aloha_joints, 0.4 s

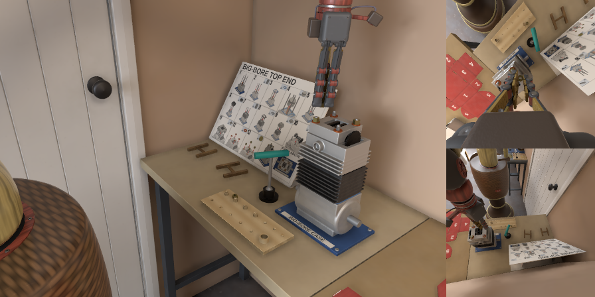R joints 18 29 19 69 0 62 -141, 691 -210 311, -1 1 -100, 84 55 0, 11. Torso joints 269. Base. Camera -58 -507 562, 71 54 -44, 61 -79 0
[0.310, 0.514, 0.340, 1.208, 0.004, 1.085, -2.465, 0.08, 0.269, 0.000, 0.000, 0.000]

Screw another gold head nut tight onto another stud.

[0.320, 0.620, 0.302, 1.095, 0.000, 1.123, -2.858, 0.05, 0.269, 0.000, 0.000, 0.000]
